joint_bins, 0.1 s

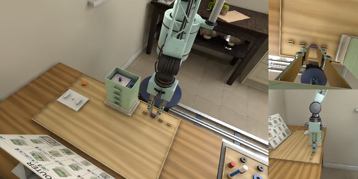R joints -10 54 106 0 20 9, 772 132 51, 0 0 -100, 2 -100 0, 29. Torso joints 259. Base. Camera 1316 220 784, -63 -26 -73, -47 88 9

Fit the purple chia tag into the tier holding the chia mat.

128 125 129 128 130 128 32 128 128 128 128
